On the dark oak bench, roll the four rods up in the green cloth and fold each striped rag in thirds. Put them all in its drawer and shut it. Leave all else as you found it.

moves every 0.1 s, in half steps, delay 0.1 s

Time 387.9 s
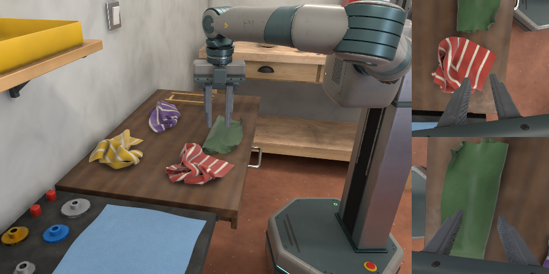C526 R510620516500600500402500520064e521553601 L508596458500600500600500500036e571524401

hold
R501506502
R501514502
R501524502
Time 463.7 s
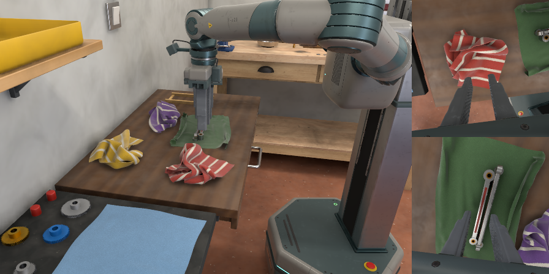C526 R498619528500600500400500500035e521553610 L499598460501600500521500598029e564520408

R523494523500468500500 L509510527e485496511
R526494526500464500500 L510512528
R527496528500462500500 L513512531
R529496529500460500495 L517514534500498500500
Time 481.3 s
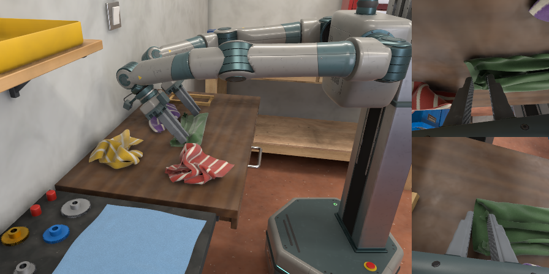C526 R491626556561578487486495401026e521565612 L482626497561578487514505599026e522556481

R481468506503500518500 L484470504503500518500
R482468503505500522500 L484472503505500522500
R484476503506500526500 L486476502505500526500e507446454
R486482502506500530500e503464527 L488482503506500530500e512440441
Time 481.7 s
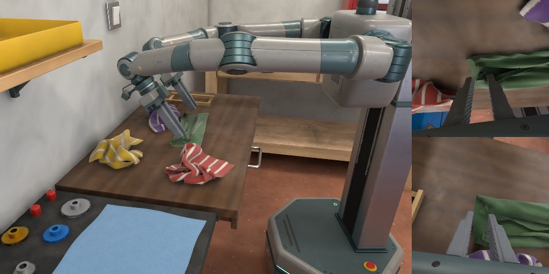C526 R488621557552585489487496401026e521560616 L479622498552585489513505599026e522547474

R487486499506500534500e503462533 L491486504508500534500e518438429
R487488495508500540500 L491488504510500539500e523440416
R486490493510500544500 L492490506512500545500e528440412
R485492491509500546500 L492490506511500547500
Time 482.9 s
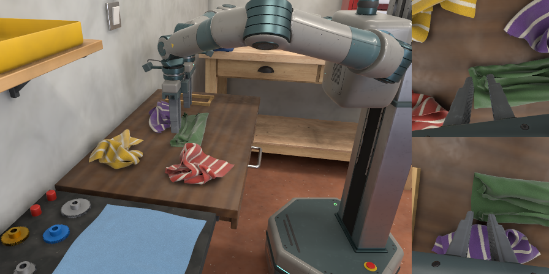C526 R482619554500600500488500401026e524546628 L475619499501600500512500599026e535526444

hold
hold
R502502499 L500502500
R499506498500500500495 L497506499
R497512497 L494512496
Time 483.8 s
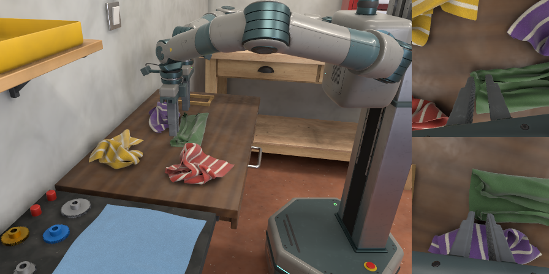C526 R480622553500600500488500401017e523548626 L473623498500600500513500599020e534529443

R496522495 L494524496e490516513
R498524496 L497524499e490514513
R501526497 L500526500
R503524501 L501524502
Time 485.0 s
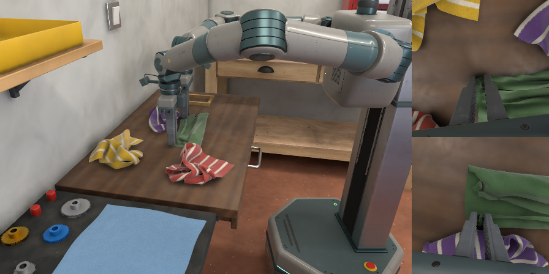C526 R480629552500600500488500401013e523552625 L472630498500600501514499599015e532533444

R503498501 L503496501
R503496501498500501497 L503496501498500501495
hold
R503498501500500500505
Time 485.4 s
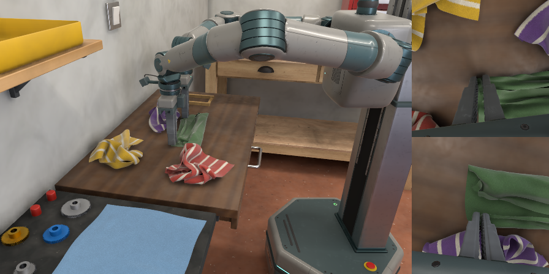C526 R480629552500600500488500401005e523552625 L472630498500600500514500599010e532533444

hold
R502498499500500500497 L503498501500500500497
hold
hold
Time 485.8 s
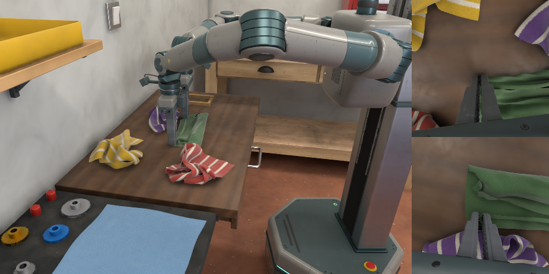C526 R480629552500600500488500401004e523552625 L472630498500600500514500599005e532533445

hold
R501500502501500502495 L503498501500500500495
hold
hold
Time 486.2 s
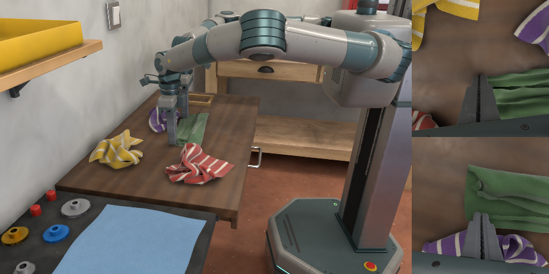C526 R480629552500600500488500401002e523552625 L472630498501600500514500599002e532533445

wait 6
R503494501 L502494499
R503488503 L502488499
R503482503 L502480499
R503476503 L502474499
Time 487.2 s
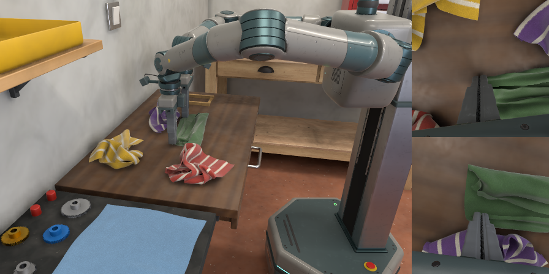C526 R480629552500600500488500401002e523552625 L472630498501600500514500599002e532532444

R503472503 L504472498
R503470503 L506472498
R506470504 L510472498
R512468502 L514470496
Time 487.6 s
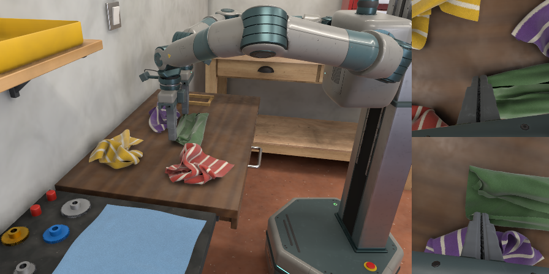C526 R480624552500600500488500401002e523549626 L473625498501600500514500599002e533530443

R522466500 L522468495
R530464498 L532468493
R538464497 L540468492e516474482
R542464497 L544466490
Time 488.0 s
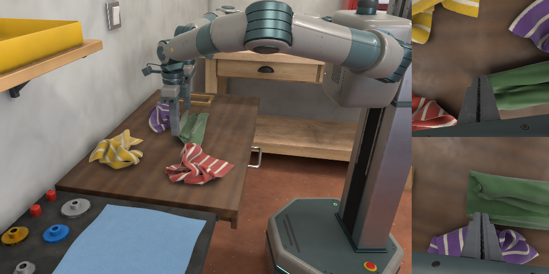C526 R482620552499600500488500401002e523547627 L475621497500600500514499599002e535527441

R544466497 L544468490
R542468497 L542472491
R538472497 L536476493
R530478498 L528480495
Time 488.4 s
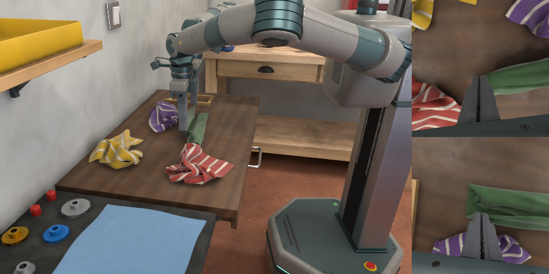C526 R490614551499600500488500401002e524543629 L483616496500600501514499599002e540522436

R520486500 L520486496
R512492502
hold
hold
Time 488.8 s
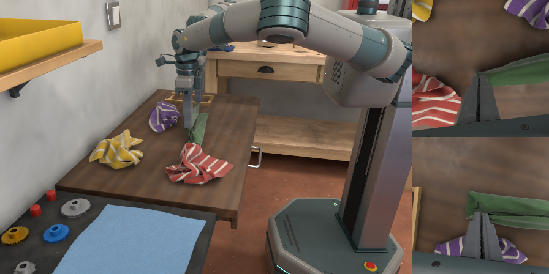C526 R492612551499600500488500401002e525542630 L486614495500600501514499599002e541521435

L501498497
hold
R505500502 L504500498
R511502500501500502500 L509502496499500503500
R517504499502500504500 L517504495500500504500
R523508499502500506500 L526504494500500506500
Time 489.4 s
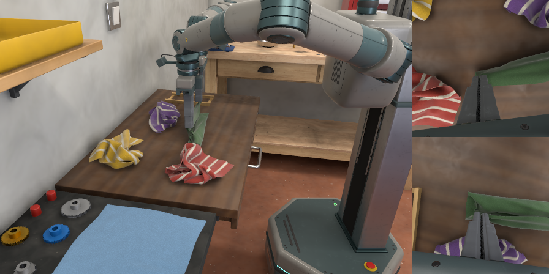C526 R493612550499600500488500401002e525542630 L487614495500600501514499599002e541521434

R530510498502500506500e502496504 L532506493501500508500
R532512499503500507500 L534508494501500508500
R532514499503500507500 L534510494501500508500e516494480
R532516499501500508500 L534512492499500509500
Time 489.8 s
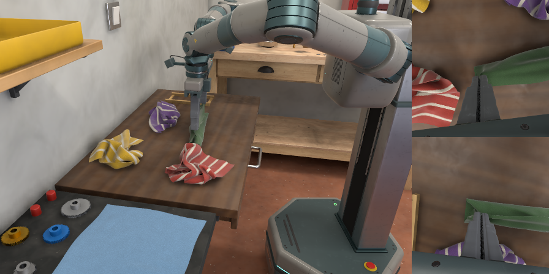C526 R498614550495600501488500401002e525541631 L492616494495600502514499599002e545520429

R528518499502500510500 L530514494499500509500
R526522500502500510500 L526518495500500511500
R524526501505500511500 L524522496502500510500
R522532501505500511500 L522528495503500512500e506532474
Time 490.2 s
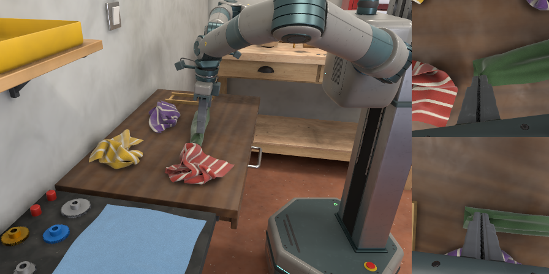C526 R502617549490599501488500401002e525541631 L496618494490599502514499599002e547519427

R520536502505500511500 L520532496503500512500e505542470
R519538503503500512500 L518534497501500513500e503540475
R516534502502500510500 L516532497500500511500
R515530505502500510500 L513526499500500511500
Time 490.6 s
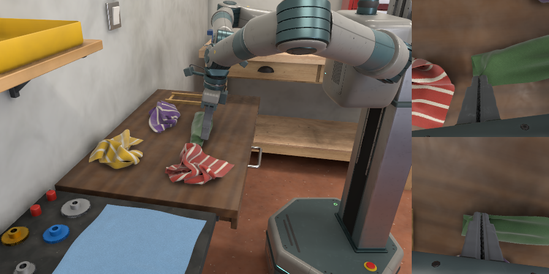C526 R505623549483599503488501401002e525543630 L499624493484599504514498599002e548524422

R512522503 L511518500
hold
hold
hold
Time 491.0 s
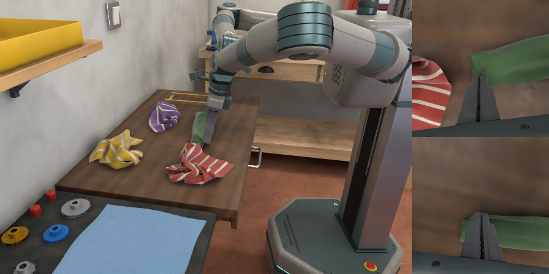C526 R506626549480598503488501401002e524545630 L500626493480598505514498599002e549527420

hold
hold
hold
R506502504 L501502497
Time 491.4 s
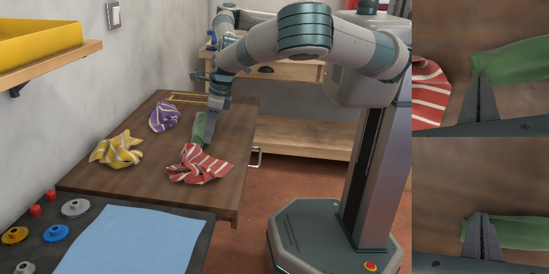C526 R506626549480598503488501401002e524545630 L500627493480598505514498599002e549527420

R510506502 L503506497
R512510503 L503510497
R514512503 L505510496
R515510505 L506510498
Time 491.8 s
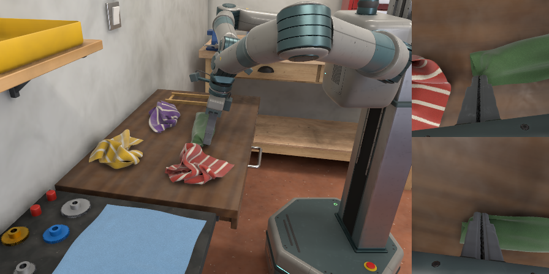C526 R507628549480598503488501401002e524546630 L501628493480598505514498599002e548527420

R515508505503500501510 L506508498498500501510
R513506505503500501507 L505506496498500501507
R510502504 L505502496500500500505
R510500504500500500507 L504500494
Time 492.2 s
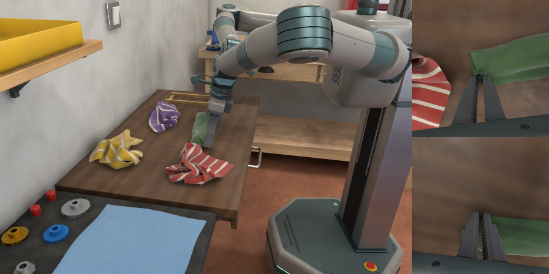C526 R509629549479598504488502401008e524546629 L501629493480598505514498599008e548528420

R509498505500500500514 L506498493500500500512
R507498506 L504498494
R504496505 L505496496
R503490503498500496500 L503490497498500496500
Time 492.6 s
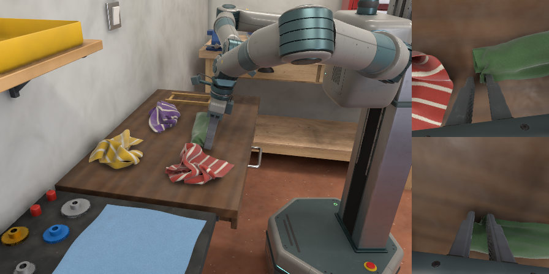C526 R510629550479598504488502401022e524546630 L502629491480598505514498599022e549528418

R503480503499500492500 L502480499498500494500
R503468501497500488500 L501466502497500488500
R503458501496500484500 L501456502496500486500
R503456501496500484500 L501454502496500484500e493474520
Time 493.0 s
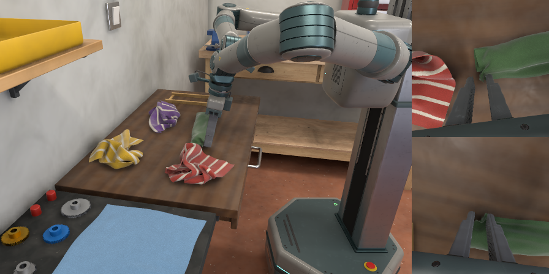C526 R510626550484599504488502401022e524545631 L502626491484599504514499599022e549527419

R503460501496500486500 L503460501496500486500e493476520
R503474501 L503474503498500490500
hold
R503494501499500498500
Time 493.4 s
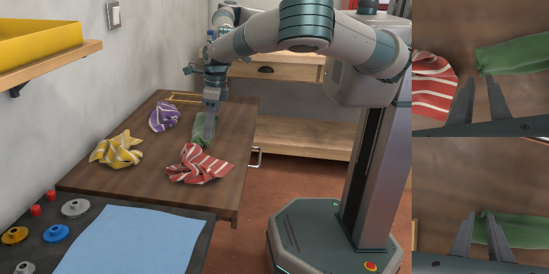C526 R510620550491600502488501401022e525543633 L502620491492600502514499599022e549523422

hold
hold
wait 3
L499498503
hold
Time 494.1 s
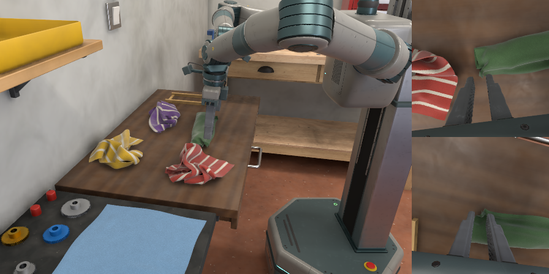C526 R510620550491600501488500401022e525543633 L502620491492600502514499599022e549523422

hold
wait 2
R501498502500504500500 L501498502500504500500
R499498503500510500505 L501498502498510501505
R497498503500516500500 L499496503498516501500
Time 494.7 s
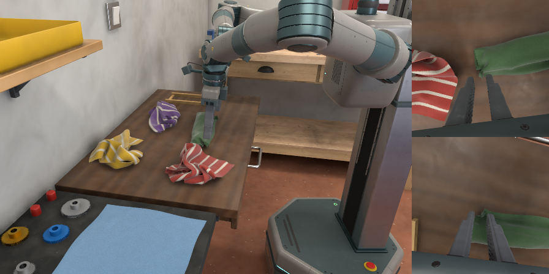C526 R510620550492600502487500401022e525543633 L501620491492600502515499599022e549523422

R495498504497522499500 L500496504497522499500
R495498504497526499500 L497496503497526499500
R495498504497530499506e501498502 L497498503497528499506
R493498505497532499500 L495498504497532499500
